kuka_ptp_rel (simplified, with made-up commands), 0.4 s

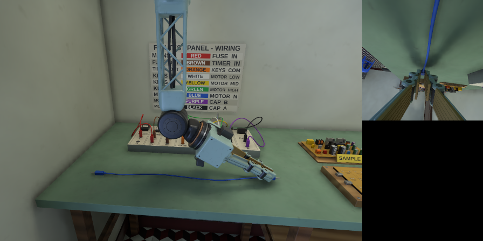R joints 53 67 113 -55 60 1, 134 -537 37, -87 -3 -50, 3 -100 1, 11. Torso joints 241. Base. Camera 361 2 416, 8 -93 -36, -100 -8 1

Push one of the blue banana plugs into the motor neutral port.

PTP_REL {A1 3.04, A2 -6.99, A3 1.72, A4 6.93, A5 -6.38, A6 -0.22}
GRIP(0.0)
